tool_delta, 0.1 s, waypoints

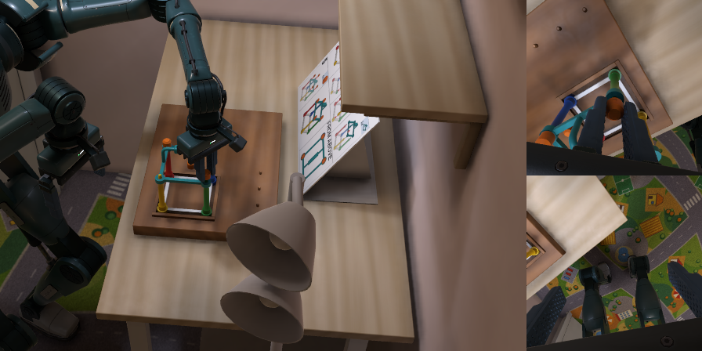R -283 946 853, 0 100 0, -47 0 -88, 110. L -67 1090 1046, 1 100 0, -75 1 -67, 18. Base. Camera 1262, 4 72 69, 100 -5 0

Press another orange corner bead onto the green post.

R500500500 L500500505500500499482 B500500500
